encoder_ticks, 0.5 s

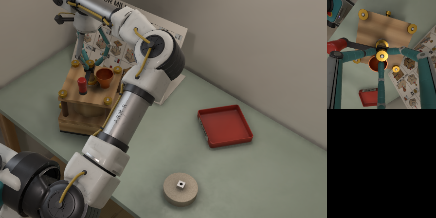R joints 127 6 -100 89 120 -85 72, 560 119 262, 0 0 -100, 99 11 0, 29, tips 0 -21 199, 18 10 199, -18 10 199. Torso joints 257. Camera -316 -581 1272, 61 29 -74, 50 -86 7
3489,2115,910,3058,3410,1081,2872,29,0,-21,199,18,10,199,-18,10,199,257

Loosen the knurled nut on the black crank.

3548,2097,839,3051,3478,1135,3337,27,0,-20,199,15,9,197,-18,10,199,257
